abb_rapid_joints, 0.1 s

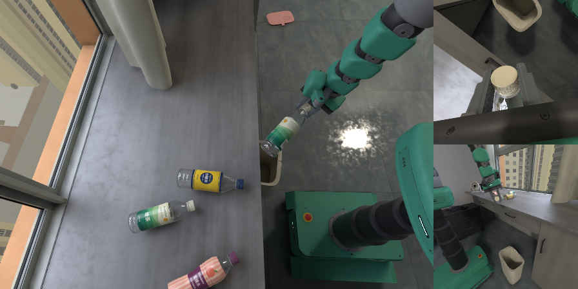R joints 45 10 4 35 -29 -1 -71, 363 -286 905, 26 -9 -96, -74 62 -26, 30. Torso joints 386. Camera 595 165 1576, 6 -43 -90, -100 -4 -5
MoveAbsJ [45.1,9.8,3.7,35.0,-28.9,-1.2,-71.2], vmax, fine, tool0;
g_MoveTo 30.3;
Set_torso [386.4];

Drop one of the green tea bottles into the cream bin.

MoveAbsJ [51.0,11.2,1.6,34.6,-33.2,-2.6,-75.0], vmax, fine, tool0;
g_MoveTo 20.2;
